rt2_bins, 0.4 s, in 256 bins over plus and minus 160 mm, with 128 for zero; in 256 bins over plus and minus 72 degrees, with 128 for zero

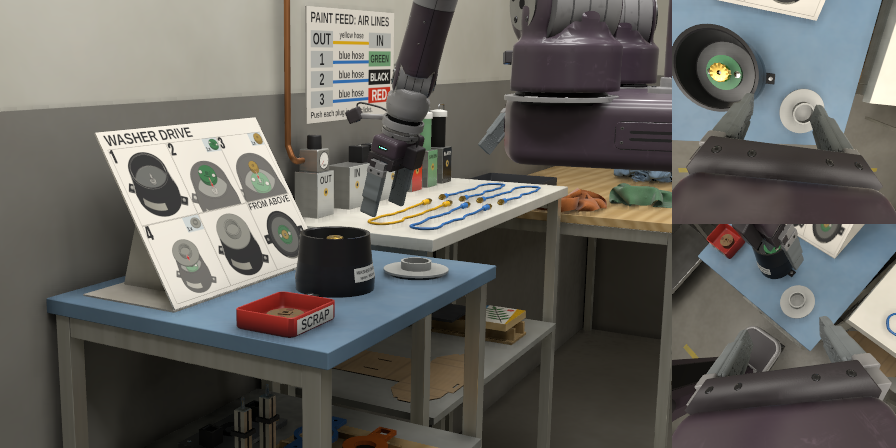R 260 -312 226, 47 45 -76, 68 -73 -1, 94. L 427 -177 135, 27 -11 -96, -17 -98 7, 80. Camera -158 1285 386, 41 -89 -18, -91 -42 0

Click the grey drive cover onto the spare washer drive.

0 128 128 128 128 128 128 0 104 86 109 127 109 110 37
